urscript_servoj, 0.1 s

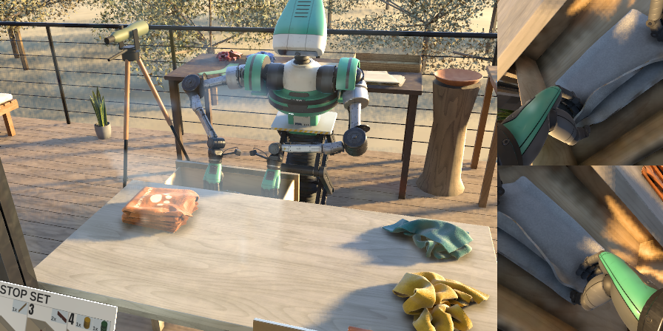R joints 38 81 -72 120 38 -46 56, 355 -308 683, -26 -2 -96, 96 5 -27, 32, tips 15 23 124, 21 71 125, 4 70 125, -12 70 122, -28 71 109. L joints 58 15 -93 101 28 -83 85, 351 -73 684, -27 3 -96, -96 9 27, 33, tips 15 -23 124, 21 -71 125, 4 -71 125, -13 -70 122, -27 -71 110. Torso joints 221. Base. Camera 2069 417 1733, -85 -29 -45, -30 95 -4
servoj([0.6655, 1.4141, -1.2510, 2.0941, 0.6581, -0.7955, 0.9795]) # right
rq_move(170) # right
set_thumb([0.015, 0.023, 0.124]) # right
set_index([0.021, 0.071, 0.125]) # right
set_middle([0.004, 0.070, 0.125]) # right
set_ring([-0.012, 0.070, 0.122]) # right
set_little([-0.028, 0.071, 0.109]) # right
servoj([1.0191, 0.2662, -1.6200, 1.7586, 0.4866, -1.4492, 1.4880]) # left
rq_move(169) # left
set_thumb([0.015, -0.023, 0.124]) # left
set_index([0.021, -0.071, 0.125]) # left
set_middle([0.004, -0.071, 0.125]) # left
set_ring([-0.013, -0.070, 0.122]) # left
set_little([-0.027, -0.071, 0.110]) # left
set_torso([0.221])
set_base([0.000, 0.000, 0.0000])

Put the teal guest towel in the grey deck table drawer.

servoj([0.6780, 1.4096, -1.2464, 2.0890, 0.7213, -0.8257, 0.9358]) # right
rq_move(173) # right
set_thumb([0.015, 0.024, 0.124]) # right
set_index([0.021, 0.069, 0.125]) # right
servoj([1.0190, 0.2637, -1.6019, 1.7526, 0.5321, -1.4585, 1.4660]) # left
rq_move(172) # left
set_thumb([0.015, -0.024, 0.124]) # left
set_index([0.021, -0.069, 0.125]) # left
set_middle([0.004, -0.070, 0.125]) # left
set_ring([-0.012, -0.069, 0.122]) # left
set_little([-0.027, -0.072, 0.110]) # left
